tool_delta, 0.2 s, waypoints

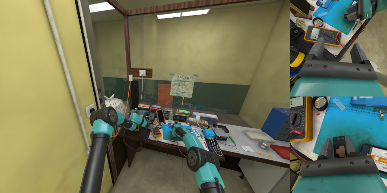R 289 727 807, -24 65 72, 95 0 32, 36. L 50 615 796, 78 57 24, 29 1 -96, 76. Camera 780, 0 37 93, 100 0 0

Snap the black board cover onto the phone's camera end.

R492543483491500506494 L500500500501500500500
